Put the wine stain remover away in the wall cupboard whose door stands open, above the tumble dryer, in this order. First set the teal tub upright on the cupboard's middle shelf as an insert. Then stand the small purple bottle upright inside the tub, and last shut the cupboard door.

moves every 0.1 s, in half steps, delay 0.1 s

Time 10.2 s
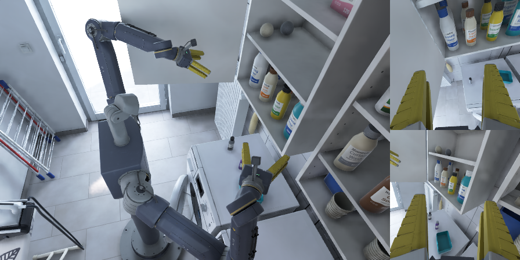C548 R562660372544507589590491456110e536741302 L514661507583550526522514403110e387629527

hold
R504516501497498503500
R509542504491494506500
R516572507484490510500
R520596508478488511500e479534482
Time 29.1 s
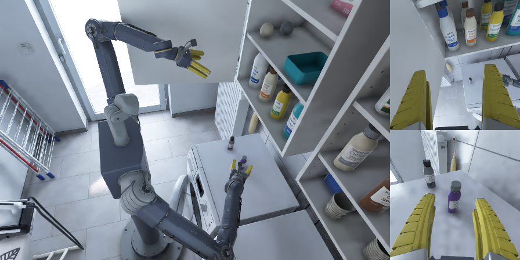C548 R579807457536534587593500462076e530784324 L514661507583550526522514403110e387629527

R522530550505502497494
R518520543
R513514536
R507506521
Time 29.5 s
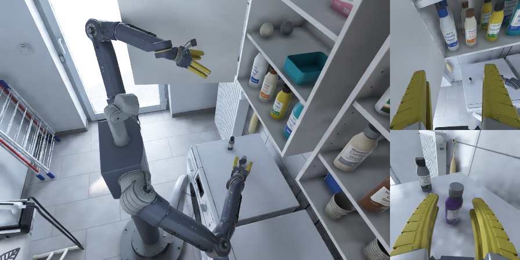C548 R583812467537531588592500462071e530789334 L514661507583550526522514403110e387629527

hold
hold
R500500500500500500460
R500500500500500500460
R500500500500500500460
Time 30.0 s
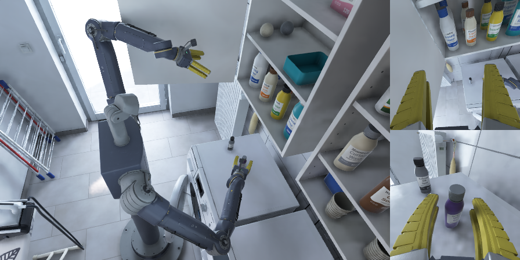C548 R583812468537531588592500461071e530789336 L514661507583550526522514403110e387629527

hold
R500500500500500500460
R500500500500500500460
R500500500500500500462
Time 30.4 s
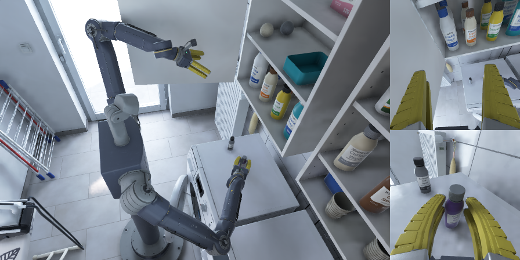C548 R583812467537531588592500461037e530789335 L514661507583550526522514403110e387629527

hold
R500498500
R500482500
R500460500499500502500
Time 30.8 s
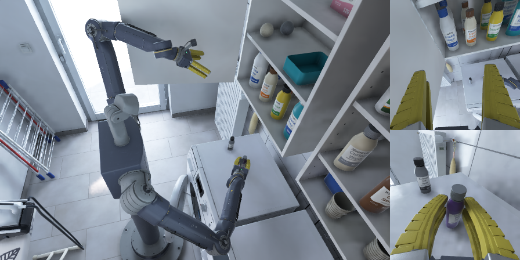C548 R583812467537531588592500461033e530789335 L514661507583550526522514403110e387629527

R500440500497500503500
R500430500e527456494
R500434500496500501500e527456494
R500448500
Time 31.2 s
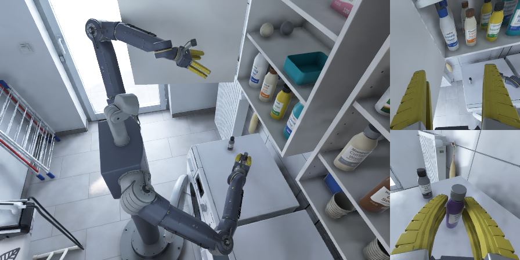C548 R583800467537533587592500461033e535782334 L514661507583550526522514403110e387629527

R500472500
hold
hold
hold
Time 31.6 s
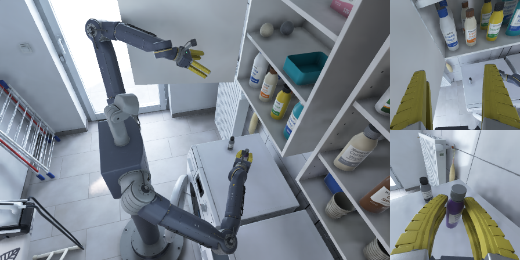C548 R583795467537534587592500461033e536780334 L514661507583550526522514403110e387629527

R495474495498498500500
R489446488
R483414481496498501500
R478400478
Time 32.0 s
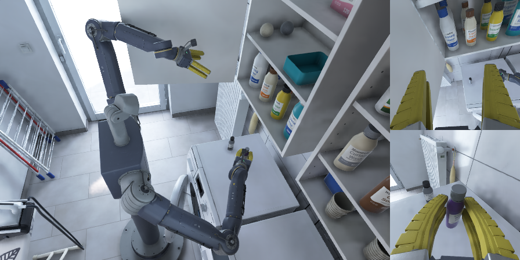C548 R581786465536535586592500462033e538775331 L514661507583550526522514403110e387629527

R478386478497500503500e528430479
R478386478497502503500e527426483
R480384478496504501500e525424486
R481384480498506500500e524426490
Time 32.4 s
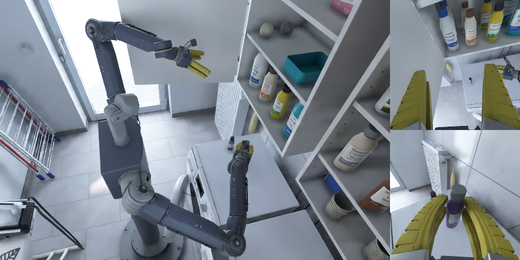C548 R577763461537538585592500460033e543761327 L514661507583550526522514403110e387629527

R483384479498508500500
R483384481498508500500
R483382481498510500500
R486384483499512502500
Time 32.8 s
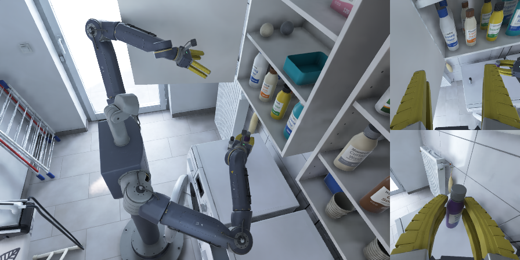C548 R573739457542539582589500455033e547746327 L514661507583550526522514403110e387629527

R486382483500514502500e516410508
R488382484500516500500
R488382484500518498500
R490382484500518500500
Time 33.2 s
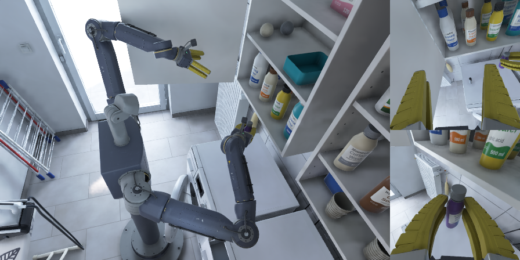C548 R571715453550539577584500445033e550727329 L514661507583550526522514403110e387629527

R492382483500520500500
R492382483500522500500
R491382488501524498500
R493382487501524498500
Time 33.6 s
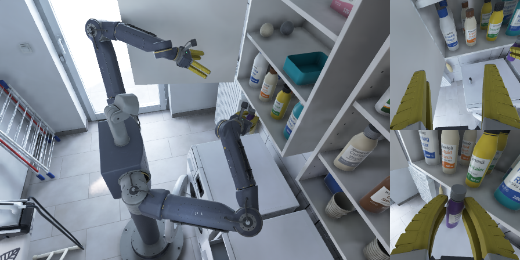C548 R569691450561539569575500433033e550706334 L514661507583550526522514403110e387629527

R492382485501524498500
R492382485502524500500
R492382485502524500500
R492382485500524498500
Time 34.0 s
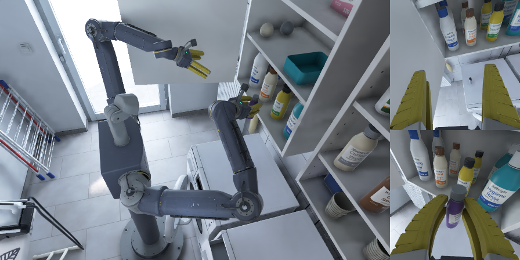C548 R567667447572538558563501422033e545684339 L514661507583550526522514403110e387629527

R492380483501526498500
R490382486501526496500e436380515
R490382486503526495500e428382517
R489382486503528493500e420386519
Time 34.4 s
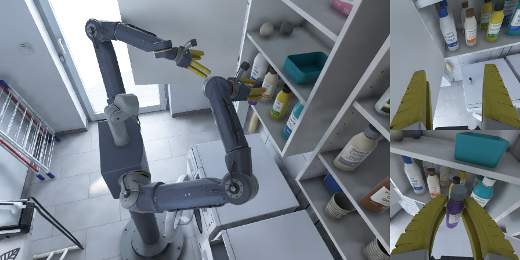C548 R566643444582536544547500412032e533661343 L514661507583550526522514403110e387629527

R489384486503530493500e418394526
R489388488504530491500e412400529
R489406490504526491500e420420525
R492434494503520493500e440444522
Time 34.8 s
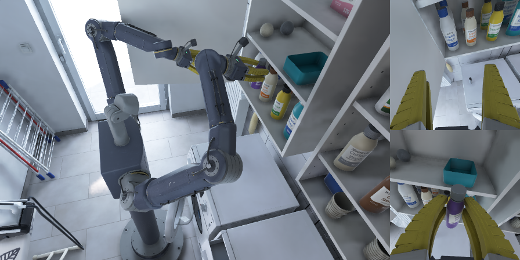C548 R563620442591531528529500404032e517641348 L514661507583550526522514403110e387629527

R497466497
R501488498500504498500
hold
R500500500
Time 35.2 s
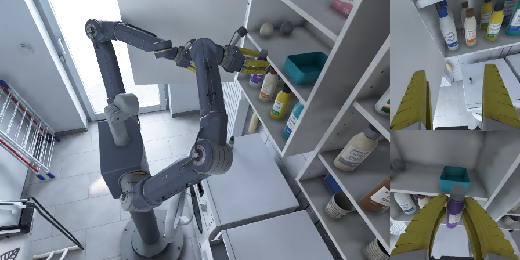C548 R563616441593529523524500403032e513637350 L514661507583550526522514403110e387629527

hold
hold
R520484506501500496500
R540464511503500493500
R561446516504500489500e503500530
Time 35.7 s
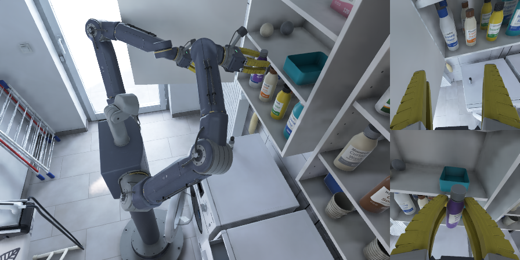C548 R565614442593528523524500403032e513637352 L514661507583550526522514403110e387629527

R572436518505500486500e498496535
R581434520505500485500
R586442523503498485500
R590460524501498487500
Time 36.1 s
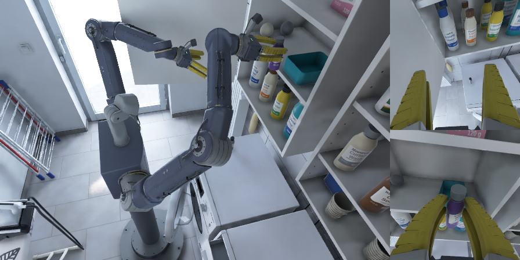C548 R580601445595520524524500403032e514638362 L514661507583550526522514403110e387629527

R589476522502500491500
R585492521503500493500
R581502522
R574516519500500500500
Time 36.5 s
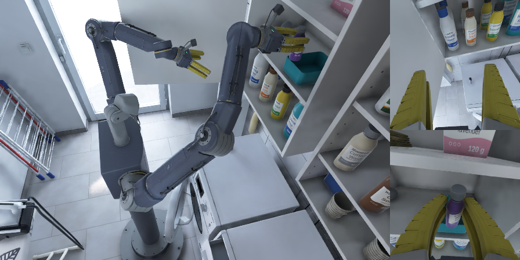C548 R598597450596516524525500403032e518642374 L514661507583550526522514403110e386629527

R563528516499500504500
R540544511498500509500
R520556506495500515500
R508558500496500517500
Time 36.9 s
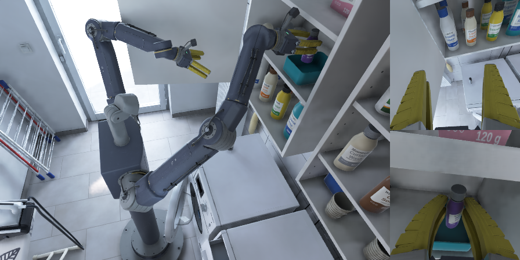C548 R609604453595520524524500403032e521646379 L514661507583550526522514403110e387629527

R505556503496500517500
R504548501497500513500
R502538501
R500528500
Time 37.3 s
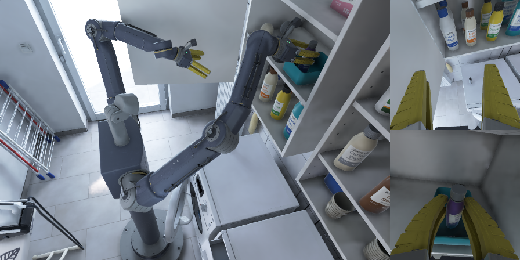C548 R610615453592530523524500403032e523649377 L514661507583550526522514403110e387629527

R500522500
hold
hold
hold
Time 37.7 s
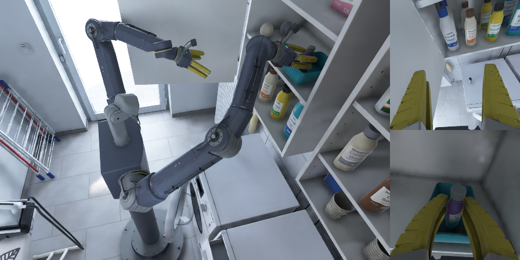C548 R610618453593530523525500403032e525649375 L514661507583550526522514403110e386629527

hold
L500500498
L495496495
L487492487e493504504
L474486477498498500500e488508509
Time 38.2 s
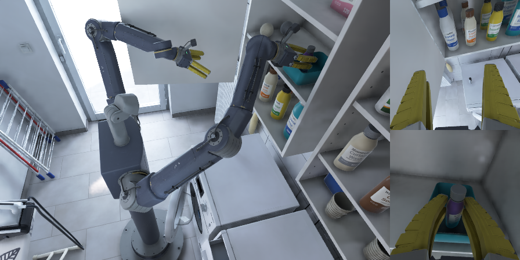C548 R610618453592530523525500403032e525649375 L514661506583550526522514403110e386629527

L462482470496498501500e484510510
L450478461496498499500e476512510
L436476454496498499500e472516513
L420474449496498501500e469518516
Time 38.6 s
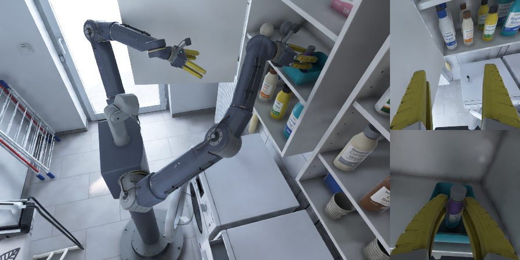C548 R610618453592530523525500403032e525649375 L505657499583550526523511403110e381631529

L406476448495496503500e467522516
L391478446e463524517
L378484447497496503500e461528519
L365490450497496503500e460530522
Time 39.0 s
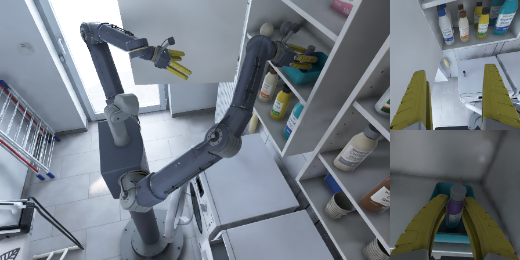C548 R610618453592530523525500403032e525649375 L485652489582551526525509404110e373636532

L358500455497496505500e460534522
L350510464497496505500e460536524
L347520470e462538523
L347530479499496504500e462538523
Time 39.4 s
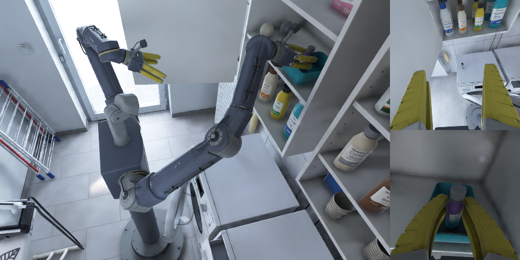C548 R610618453592530523525500403032e525649375 L455652480581552528528507404110e365644537

L353540487499494504500e466538520
L361546496501494504500e468538520
L371550504501494504500e472536519
L383554507501494504500e476534518
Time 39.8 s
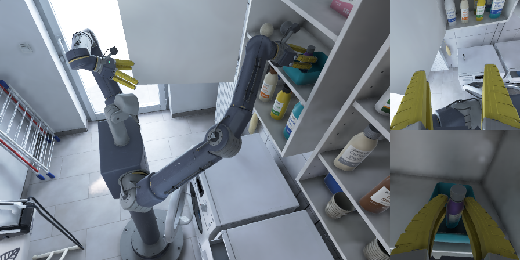C548 R610618453592530523525500403032e525649375 L426660478580552530531508405110e358652542

L398554510499494504500e479530517
L414550512499494504500e485526514
L431544512500494502500e486522511
L447538510e490516509
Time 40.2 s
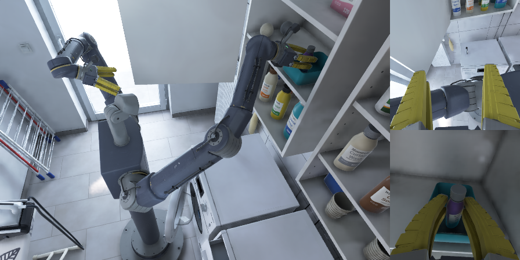C548 R610618453592530523525500403032e525649375 L405671480578553533534508406110e354658545

L463528509500496502500e493512506
L479516505e497506503
L492506502
hold
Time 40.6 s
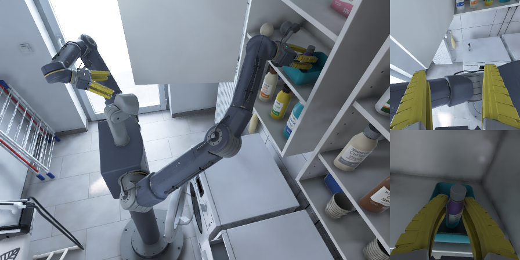C548 R610618453592530523525500403032e525649375 L399676482578553535536508407110e353660546

hold
L500500500
R500500500500500500500
hold
hold
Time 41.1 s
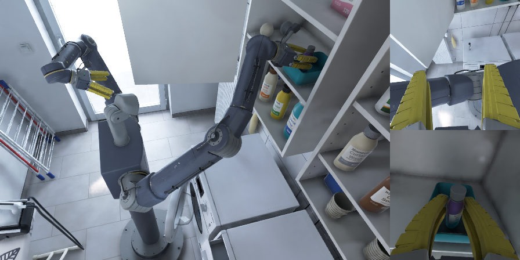C548 R610618453592530523525500403032e525649375 L399676482577553535536508407110e353660546

hold
R500500500500500500533 L492478502495500495494
L482452504491500490483e479518499
L470426513487500487500e457542500
R498498500 L467414526486502483473e442560499
R489490498500500502500 L466412549485508481500e445578511
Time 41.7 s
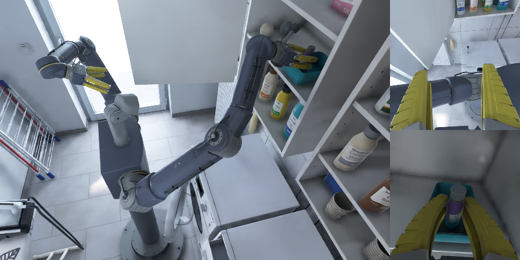C548 R610618453592530523525500403038e525649375 L395665484581550531536500407095e346667546

R474478496 L471420569486512483485e457582518
R455468490 L479434587489514486500e472586527
R439464484 L488450597491516490491e485582532
R423466479499500502500 L494466606494518493500e503576540
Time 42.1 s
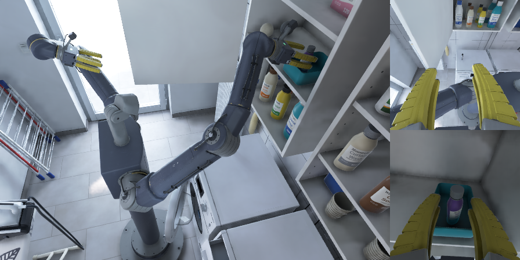C548 R603613451592531524525500403064e521645373 L390650498588545519527487405072e340684551

R412472476 L499478609497518495494e509572539
R402486468497500507500 L504488612499518496500e508570535
R403498453498500509500 L506496612500518498495e507566529
R420506431496500511500 L510502611502518500500e505560521
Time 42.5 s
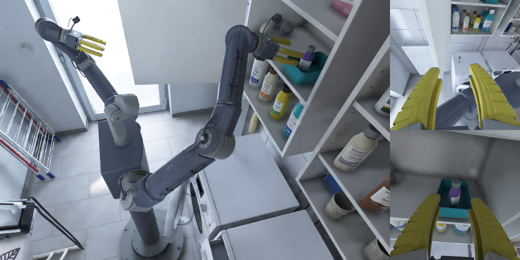C548 R585608446591533523525500403064e514638361 L389646520590542505513483402061e342698559

R442512411496498511500 L514508610504520501495e499554513
R465516395498498511500 L519512608504520501500e496546507
R478516388498498511500 L526516609504520501494e500538508
R488516388496496511500 L535520607507520503500e504530509
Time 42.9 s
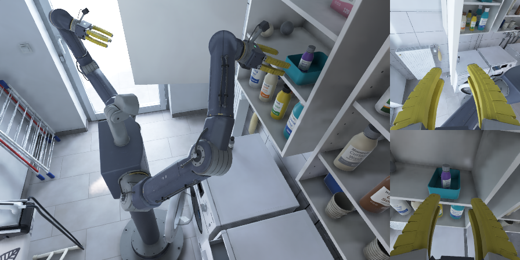C548 R573611428589538524526500403064e512638341 L393647542590543491498485401052e342708562

R490514387496496511500 L546524600507522503493e511522512
R487514386498498509500 L558530589507524503500
R486516390498498509500 L570534578506524501492
R486516390498498509500 L583540563506524501500
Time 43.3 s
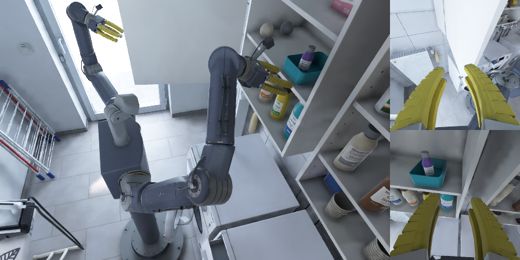C548 R571614405586544525528500404064e509643321 L402653562587544478481488403041e348713566

R488516388496498509500 L591544546509524502493
R486514388496498509500 L597546528509522502500
R486514390498498509500 L600546513508520500493
R487514392498498509500 L600546499508518500500
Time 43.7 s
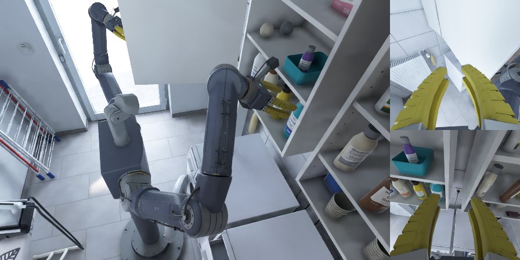C548 R568617382583549526530500404064e504649305 L421661570582545465464493407029e360718573

R488514396498498509500 L600546489506516501494
R488510416497498507500 L598546481506516501500
R492508440497498505500 L599542475506516499496
R497504468 L592526462506514499500
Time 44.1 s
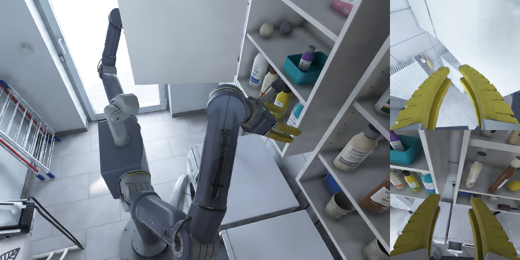C548 R565619363580553527531500405064e500654294 L442671567577547458453497412018e363720575

L579508453504510499500
L551486453502506500500
L523474460
L505480476
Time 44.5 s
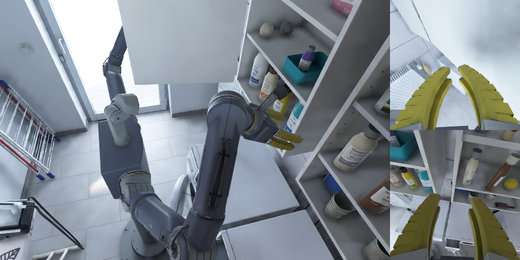C548 R565620360580554527532500405064e499655293 L456671559574548454447500415017e372718578

L500492490
hold
hold
L501500485500502500500
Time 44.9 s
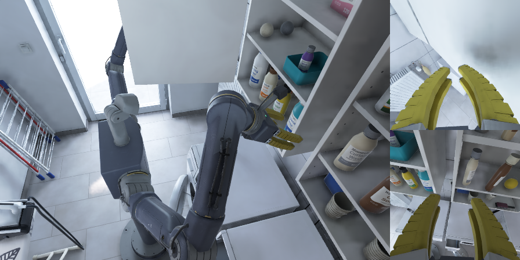C548 R565619360580554526532500405064e499655293 L456669556575548454447500415017e372718579

L499500471
L499500461500504500500
L499500459
L500500455
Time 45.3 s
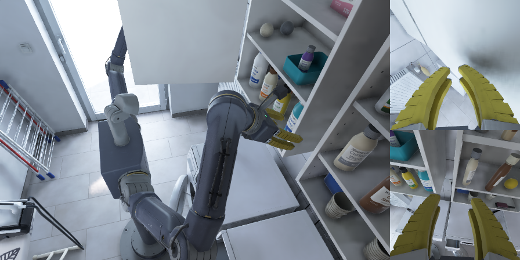C548 R565619360580554526532500405064e499655293 L456669551574548453446500416017e373718579

L500500447500504500500
L502500430
L507500418500504502500
L512500405500504502500
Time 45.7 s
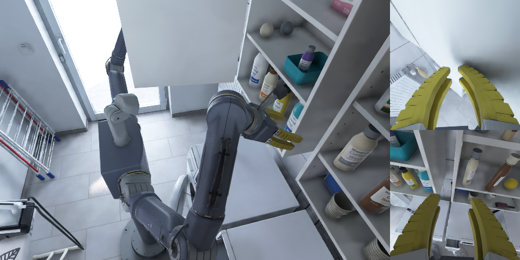C548 R565619360580554526532500405064e499654293 L456670539573548451445500417016e375717579

L518498395
L523498390e567472515
L530500390500502500500e579464512
L538500392e591454509
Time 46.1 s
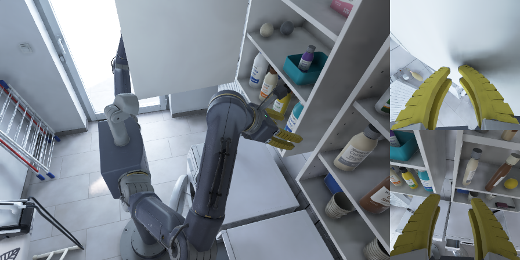C548 R565619360580554526532500405064e499654294 L460669517572549451444500417017e389711582

L545500395500502502500e606446506
R500502500 L549500396500500502500
L554500399500498500500
L559500404500496500500
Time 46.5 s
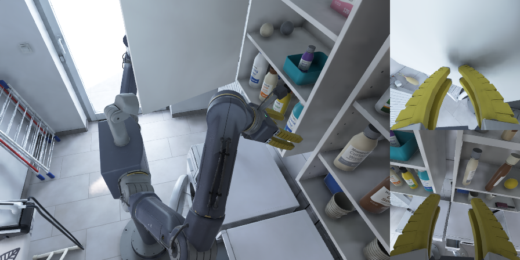C548 R565620360580554526532500405064e499655293 L469669496571551452444500417017e412699582

L566500406500494500500
L571500409500494500500
L574500413500492500500
L580500420500492500500
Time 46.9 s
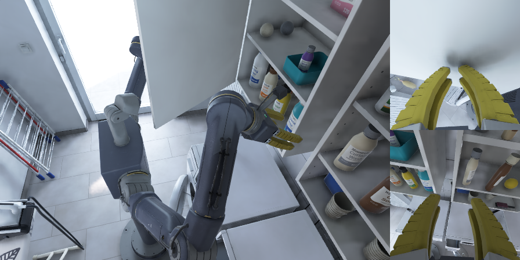C548 R565620360580554526532500405064e499655293 L483669477573551455448500415017e436684574

L584500423500490500500
L590500429500488500500
L593500433500488500500
L597498440500486500500
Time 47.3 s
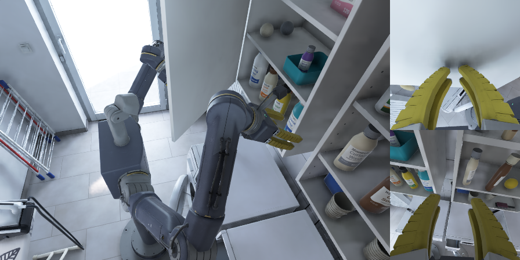C548 R565620360580554526532500405064e499655293 L500670461576552461454500411017e455673561

L600498446500484500500
L603498451500482500500
L607500456500482500500
L611500464500482500500
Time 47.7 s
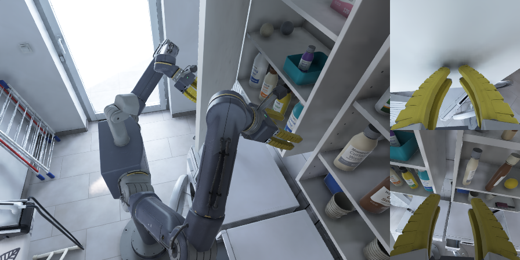C548 R565620360580554526532500405064e499655293 L520670449579553469464500407017e469666547

L612500469500480500500
L611498476500478500500
L611498482502476500500
L608498489502478500500
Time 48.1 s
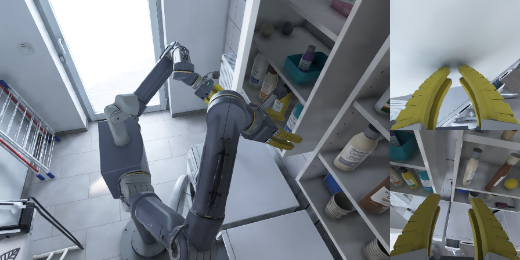C548 R565620360580554526532500405064e499655293 L543670443582554481477500403017e479662533

L603500494500478500500
L593500501500478500500
L583500505500480500500
L574498507500482500500
